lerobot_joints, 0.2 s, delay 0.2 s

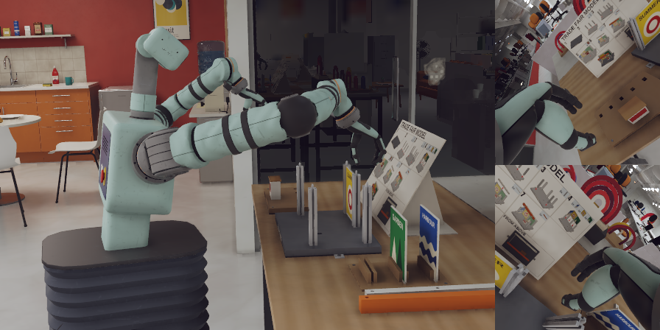R joints 105 60 -79 93 101 -95 104, 605 -175 1082, -1 5 -100, 96 -28 -2, 31, tips 10 18 104, 18 61 105, 3 62 105. L joints 45 84 0 108 119 -108 55, 479 371 1132, 1 0 -100, -98 20 -1, 44, tips 10 -11 104, 17 -68 106, 3 -68 105. Torso joints 225. Base. Camera -163 -1654 1413, 28 94 -20, 96 -29 -3
{"right_j1.pos": 105.2, "right_j2.pos": 60.2, "right_j3.pos": -78.6, "right_j4.pos": 93.1, "right_j5.pos": 100.9, "right_j6.pos": -94.6, "right_j7.pos": 104.0, "right_grip.pos": 38, "right_thumb_x.pos": 9.7, "right_thumb_y.pos": 17.6, "right_thumb_z.pos": 104.5, "right_index_x.pos": 17.9, "right_index_y.pos": 60.7, "right_index_z.pos": 105.3, "right_middle_x.pos": 2.9, "right_middle_y.pos": 61.6, "right_middle_z.pos": 104.9, "left_j1.pos": 45.4, "left_j2.pos": 83.8, "left_j3.pos": 0.1, "left_j4.pos": 108.3, "left_j5.pos": 119.4, "left_j6.pos": -107.8, "left_j7.pos": 55.5, "left_grip.pos": 55, "left_thumb_x.pos": 10.5, "left_thumb_y.pos": -11.1, "left_thumb_z.pos": 104.3, "left_index_x.pos": 17.5, "left_index_y.pos": -67.7, "left_index_z.pos": 105.7, "left_middle_x.pos": 3.1, "left_middle_y.pos": -67.9, "left_middle_z.pos": 105.1, "t1.pos": 224.7, "forward.pos": 0.0, "left.pos": 0.0, "turn_left.pos": 0.0}

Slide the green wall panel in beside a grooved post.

{"right_j1.pos": 101.1, "right_j2.pos": 75.5, "right_j3.pos": -77.4, "right_j4.pos": 99.0, "right_j5.pos": 100.9, "right_j6.pos": -89.2, "right_j7.pos": 92.1, "right_grip.pos": 38, "right_thumb_x.pos": 9.6, "right_thumb_y.pos": 17.1, "right_thumb_z.pos": 104.2, "right_index_x.pos": 18.0, "right_index_y.pos": 60.7, "right_index_z.pos": 105.3, "right_middle_x.pos": 2.9, "right_middle_y.pos": 61.5, "right_middle_z.pos": 104.9, "left_j1.pos": 45.4, "left_j2.pos": 83.8, "left_j3.pos": 0.0, "left_j4.pos": 108.3, "left_j5.pos": 119.4, "left_j6.pos": -107.9, "left_j7.pos": 55.5, "left_grip.pos": 54, "left_thumb_x.pos": 10.4, "left_thumb_y.pos": -10.9, "left_thumb_z.pos": 104.4, "left_index_x.pos": 17.5, "left_index_y.pos": -67.7, "left_index_z.pos": 105.7, "left_middle_x.pos": 3.1, "left_middle_y.pos": -68.1, "left_middle_z.pos": 105.2, "t1.pos": 224.9, "forward.pos": -0.1, "left.pos": 0.0, "turn_left.pos": 0.0}
